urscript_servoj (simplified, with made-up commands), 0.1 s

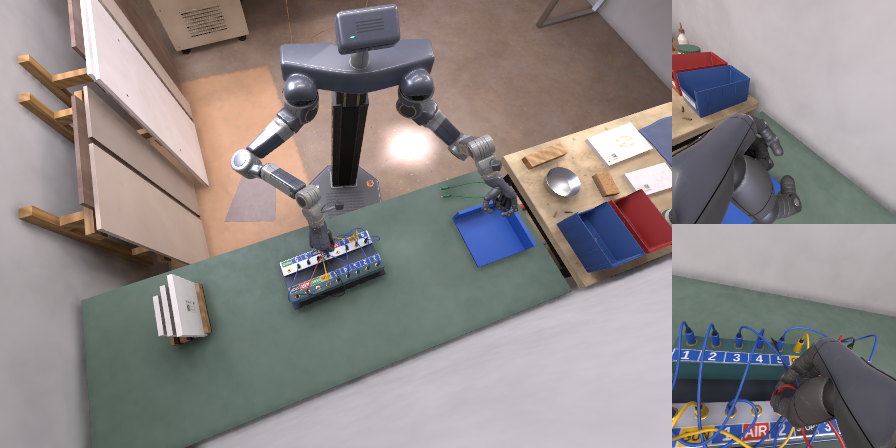R joints 47 73 -80 98 52 -64 64, 571 -126 997, 7 35 -93, 99 -12 3, 0, tips 15 37 124, 16 55 126, 7 45 64, -10 42 58, -21 41 52. L joints 61 62 -39 105 26 -92 90, 553 432 1172, 73 -22 -65, -29 -96 0, 14, tips 17 -26 107, 18 -68 108, 7 -44 74, -10 -40 66, -22 -39 60. Torso joints 589. Base. Camera 898 -150 2131, -35 4 -94, 7 100 1
right: servoj([0.8224, 1.2679, -1.4032, 1.7111, 0.9006, -1.1163, 1.1223])
right: rq_move(255)
right: set_thumb([0.015, 0.037, 0.124])
right: set_index([0.016, 0.055, 0.126])
right: set_middle([0.007, 0.045, 0.064])
right: set_ring([-0.010, 0.042, 0.058])
right: set_little([-0.021, 0.041, 0.052])
left: servoj([1.0651, 1.0846, -0.6868, 1.8381, 0.4547, -1.6034, 1.5648])
left: rq_move(217)
left: set_thumb([0.017, -0.026, 0.107])
left: set_index([0.018, -0.068, 0.108])
left: set_middle([0.007, -0.044, 0.074])
left: set_ring([-0.010, -0.040, 0.066])
left: set_little([-0.022, -0.039, 0.060])
set_torso([0.589])
set_base([0.000, 0.000, 0.0000])

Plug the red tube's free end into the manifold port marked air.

right: servoj([0.8116, 1.2305, -1.4410, 1.6912, 0.8537, -1.1044, 1.1185])
right: rq_move(254)
right: set_thumb([0.015, 0.043, 0.122])
right: set_index([0.017, 0.049, 0.123])
right: set_middle([0.007, 0.045, 0.065])
right: set_little([-0.021, 0.041, 0.053])
left: rq_move(216)
left: set_thumb([0.018, -0.026, 0.106])
left: set_little([-0.021, -0.039, 0.059])
set_base([0.000, 0.000, -0.0003])
